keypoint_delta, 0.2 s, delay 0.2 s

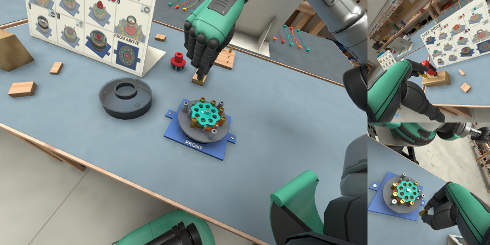R 72 172 270, -2 100 4, -58 2 -82, 1, tips 15 35 124, 16 56 126, 7 45 64, -10 42 57, -22 42 51. L -391 -28 147, -2 98 18, 7 18 -98, 96, tips 15 12 123, 21 -106 124, 4 -106 125, -13 -107 122, -28 -104 102. Base. Head -26 35. Camera 1086, 13 80 58, 99 -16 0

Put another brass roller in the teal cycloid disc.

R490511455492501495505500498t500508498i501492497m500500500r500500500l501500500 L500500500t500500500m500500500 B500500500
